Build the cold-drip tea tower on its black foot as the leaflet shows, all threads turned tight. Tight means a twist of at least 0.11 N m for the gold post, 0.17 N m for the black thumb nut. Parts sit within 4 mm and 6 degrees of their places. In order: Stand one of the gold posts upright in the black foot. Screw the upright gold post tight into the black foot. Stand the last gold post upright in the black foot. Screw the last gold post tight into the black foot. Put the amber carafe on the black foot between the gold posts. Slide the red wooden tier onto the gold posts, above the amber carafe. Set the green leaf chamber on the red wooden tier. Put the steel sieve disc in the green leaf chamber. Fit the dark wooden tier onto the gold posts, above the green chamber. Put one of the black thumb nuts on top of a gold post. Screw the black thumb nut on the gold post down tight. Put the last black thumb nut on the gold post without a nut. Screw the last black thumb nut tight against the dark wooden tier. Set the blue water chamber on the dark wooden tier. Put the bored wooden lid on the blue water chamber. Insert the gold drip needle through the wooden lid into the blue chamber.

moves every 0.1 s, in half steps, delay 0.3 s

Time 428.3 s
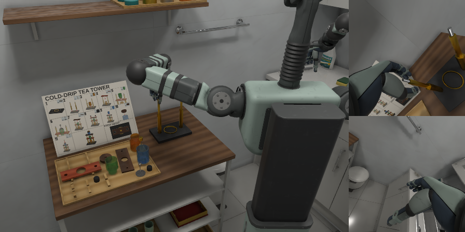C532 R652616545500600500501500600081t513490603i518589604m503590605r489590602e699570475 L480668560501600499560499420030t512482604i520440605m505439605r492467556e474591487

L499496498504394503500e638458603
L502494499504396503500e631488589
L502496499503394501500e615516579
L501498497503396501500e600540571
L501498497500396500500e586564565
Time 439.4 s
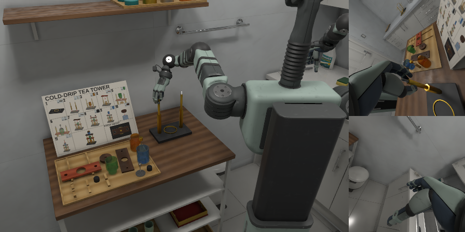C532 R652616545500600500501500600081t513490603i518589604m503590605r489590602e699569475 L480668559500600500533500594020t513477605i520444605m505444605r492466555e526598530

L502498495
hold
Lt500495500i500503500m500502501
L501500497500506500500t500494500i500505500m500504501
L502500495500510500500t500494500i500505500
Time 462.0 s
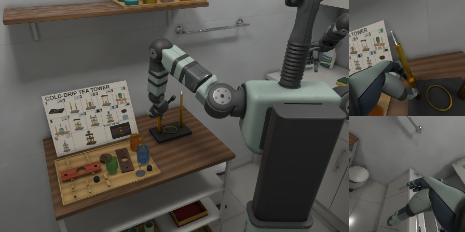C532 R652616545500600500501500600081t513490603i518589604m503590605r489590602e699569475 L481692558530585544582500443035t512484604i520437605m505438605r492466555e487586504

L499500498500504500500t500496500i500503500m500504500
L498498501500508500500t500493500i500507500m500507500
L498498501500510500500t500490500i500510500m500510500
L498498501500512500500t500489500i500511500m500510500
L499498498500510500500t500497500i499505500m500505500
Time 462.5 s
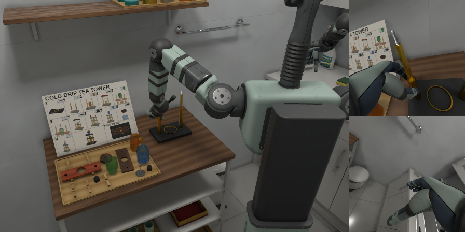C532 R652616545500600500501500600081t513490603i518589604m503590605r489590602e699569475 L480692559532585543581499441028t513481604i520440605m505441605r492466555e487586504

L499498498500510500500t500502500i499503500
L500500500500510500500t501485495i498507498m500506497r500500499
L501500497500510500500t503470487i498513494m499512493r500500497
L499498498500520500500t505462480i497518492m499516491
L498498501500540500500t505464481
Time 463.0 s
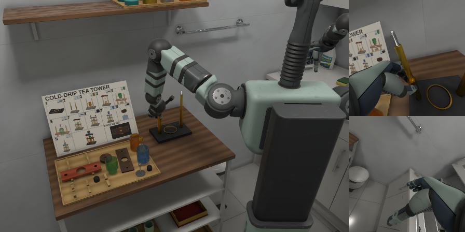C532 R652616545500600500501500600081t513490603i518589604m503590605r489590602e699569475 L480692559536585540575499434015t513476605i520448606m505449605r492466555e486587503

L496500502500554500500m500517491r500500498
L496500502499558498500t504464480i499519492m501516492r500500498
L498498501499544498500t501467483i500517493m501513494r500500498
L503496501500522500500t497466482r500500498
Lt495465482r500500498
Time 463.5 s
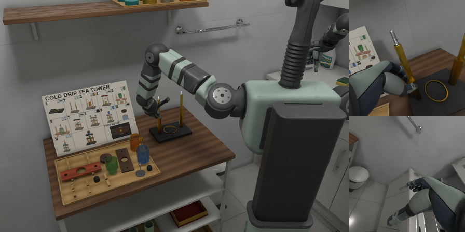C532 R652616544500600500501500600081t513490603i518589604m503590605r489590602e699569475 L479692559547585526548500412013t518475605i517449605m506451604r492466551e482592502

Lt494466483i499515494m498511495r500500498
Lt495468486i499513495m498510496r500499498
L505494497499502498500t496484495i500507498m499505498r500499500
Lt501500500i500501500m501500500r500500501
L503494496t501501500i499501500m501499500
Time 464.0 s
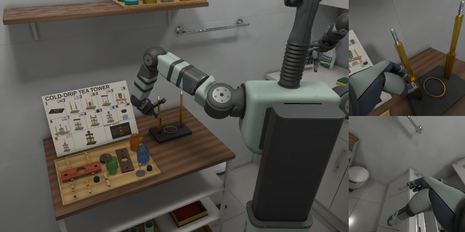C532 R652616545500600500501500600081t513490603i518589604m503590605r489590602e699570475 L479692559548585522540500409013t519475605i519448605m505451604r492466548e482593502

L503492496t501501500i499501500m501499500
L495492494i499500499
L483494488t500501500i500500499m501499500
L462494477498502505500t499505499i500496499m501495500r500500501
L445488465495508513500t496508499i501491500m500490500r500501503
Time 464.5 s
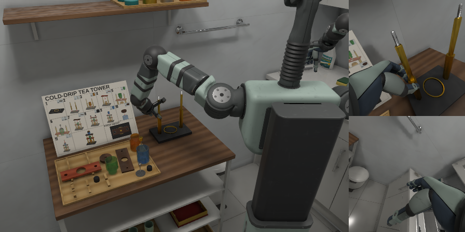C532 R652616545500600500501500600081t513490603i518589604m503590605r489590602e699569475 L479691559549585521539500408018t520477605i519445606m506449604r492466549e482592502

L433480451490516525500t495509500i501488501m499488501r500501505
L433476437487522538500t495509500i501488501m499487501
L438480424486526547500t497509500i500488500m499488501r500500503
L449492411486528549500t498510500i500489500m499488500
L459510418489526546500t499511500i500489500m500489500
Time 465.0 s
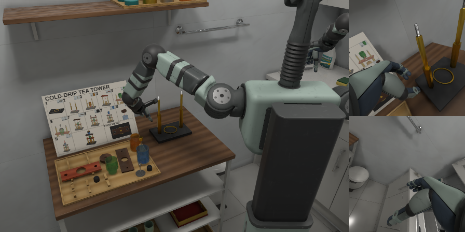C532 R651616545500600500501500600081t513490603i518589604m503590605r489590602e699569475 L465689549536593512530500405039t515487605i520434606m506437605r492467554e482589499

L463528431493522539500t499510500i500491500m500490500
L475538454495516525500
L488538477i500499500r500500501
L497526495501502502500
hold
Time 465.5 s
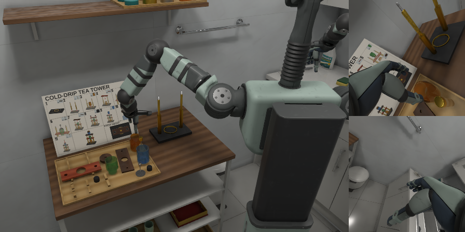C532 R652616544500600500501500600081t513490603i518589604m503590605r489590602e699569475 L453692531503600500511500401069t513501605i520419606m505421605r492467555e484587501

L504500498
hold
hold
hold
L502498499
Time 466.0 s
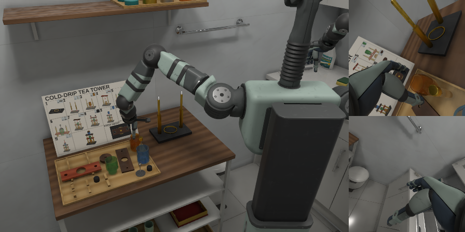C532 R652616545500600500501500600081t513490603i518589604m503590605r489590602e699569475 L452697530501600500509500400071t512503605i520418606m505419605r492467556e482591501

L503498501
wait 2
L504502498
L503524496500498500500
L503548496502496499500
L500552496
L499540498
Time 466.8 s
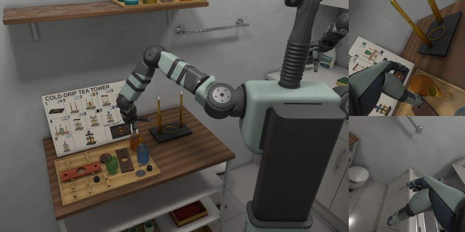C532 R652616545500600500501500600081t513490603i518589604m503590605r489590602e699569475 L453697530501600500509500400071t512503605i520418606m505419605r492467556e482591501

L501520497
L504506498
hold
hold
Lt500499500m500502500
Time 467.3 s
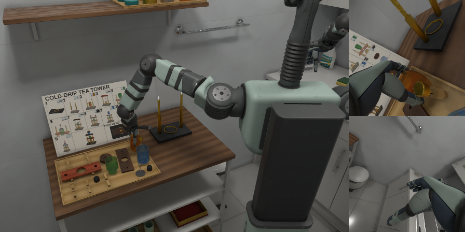C532 R651616545500600500501500600081t513490603i518589604m503590605r489590602e699569475 L452707530501600501511500401071t512503605i520419606m505419605r492467556e478599500

Lt500496500i500504500m500505500
Lt500496500
Lt500496500m500505500
Lt500496500i500503500m500505500
Lt500496500i500503500m500505500
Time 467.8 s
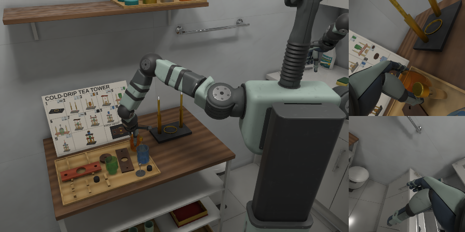C532 R652616545500600500501500600081t513490603i518589604m503590605r489590602e699569475 L453707530501600501511500401066t513500605i520421606m505422605r492467556e478599500

Lt500496500i500503500m500505500
Lt500496500i500503500m500505500
L501498497t500501500i500503500m500500499
Li500503500m500499500
Li500503500
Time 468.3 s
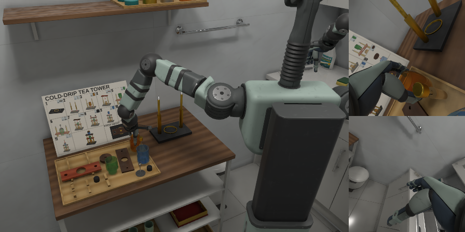C532 R652616545500600500501500600081t513490603i518589604m503590605r489590602e699569475 L453707530501600501511501401056t513495605i520426606m505429605r492467556e478599500

Li500503500
Li500504500
Lt500496500i500500499m500502500
Lt500489500i500503500m500505499r500500498
Lt501482499i500506500m500508499
L502496499t501483499i499508500m500508499r500500497
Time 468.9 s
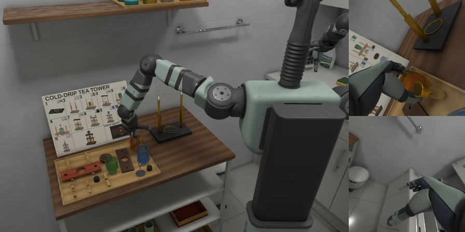C532 R652616545500600500501500600081t513490603i518589604m503590605r489590602e699569475 L453707530501600501511500401053t513495605i520429605m505429605r492467555e478599500

L502482499t501483498i499510499m500510498
L504464503r500500498
L513440518500492500500r500500498
L532424533501484502500t501482498r500500498
L571434534501476502500
L605458523501470502500r500500498
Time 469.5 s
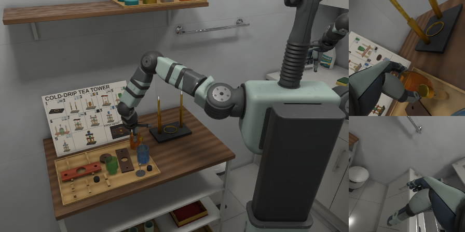C532 R651616545500600500501500600081t513490603i518589604m503590605r489590602e699569475 L453703530501600501512500401051t513494604i520430605m506430605r492467552e479597500

L625484514498468501500
L631500511498470501500
L630512518500482500500r500499498
L626514529500492500500
L613514547
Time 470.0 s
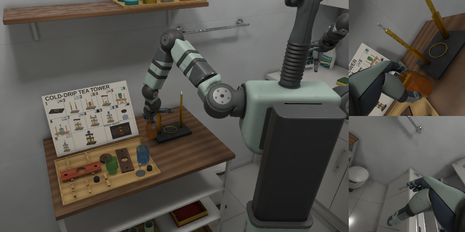C532 R652616545500600500501500600081t513490603i518589604m503590605r489590602e699569475 L476692537500600500535500406051t513494604i520430605m506430605r492467549e497579509

L593514561
L543514568502500499500r499499499
L494514568
L462512568
L459512565
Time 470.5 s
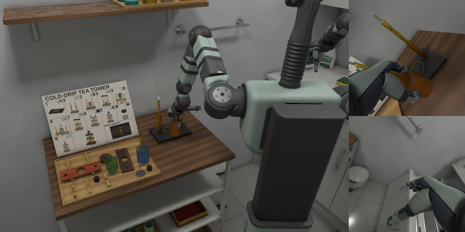C532 R652616545500600500501500600081t513490603i518589604m503590605r489590602e699569475 L504695548499600499540499408051t513494604i520430605m506430605r492466547e524579522

L467508554
L478506540
L490502521
hold
hold
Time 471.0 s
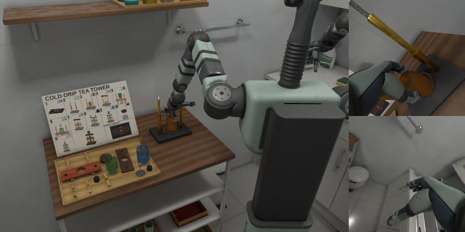C532 R652616545500600500501500600081t513490603i518589604m503590605r489590602e699569475 L495699566500600500541500409051t513494604i520430605m506430605r491465547e523586526

hold
hold
L499498498
hold
L496498497
hold
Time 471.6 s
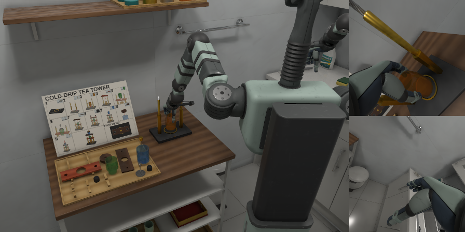C532 R652616545500600500501500600081t513490603i518589604m503590605r489590602e699569475 L495699566500600500541500409051t513494604i520430605m506430605r491465547e523587526

hold
hold
L500504500499500498500
L498510501500500496500
L498512501500500496500
L499512498
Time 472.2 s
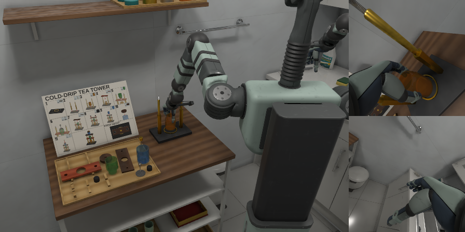C532 R652616545500600500501500600081t513490603i518589604m503590605r489590602e699569475 L495699566500600500541500409051t513494604i520430605m506430605r491465547e523587526

L501512497
L501512497
hold
hold
hold
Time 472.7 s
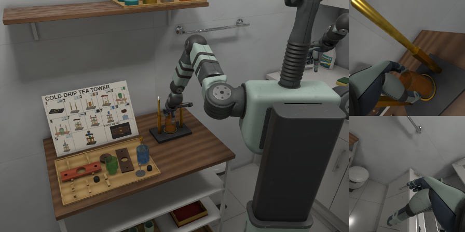C532 R652616545500600500501500600081t513490603i518589604m503590605r489590602e699569475 L494702567502600500541499409051t513494604i520430605m506430605r491465547e521590527

L499500498t500486499i500507499m499507499r500499500
Lt500495500i500502500m500502500r500499500
Lt500501500i500499500m500499500r500501500
L501498497r500501500
Li500499500m500499500
Lt500501500i500499500m500499500
Lt500503500i500497500m500497500
Lt500506500i500493500m500493500r500501503
Lt500505500i500493500m500493500r500501504
